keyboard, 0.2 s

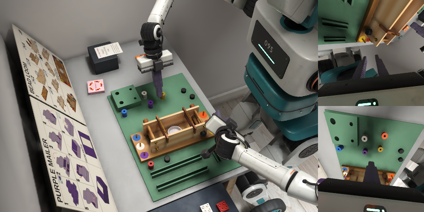R 2 1018 892, 12 95 -30, 92 0 38, 0. L 231 994 754, 11 54 83, -79 -46 40, 33. Base. Camera 1114, 0 78 63, 100 0 0

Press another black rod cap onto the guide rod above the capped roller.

L> a3 f1 w22 k2 e8 j8
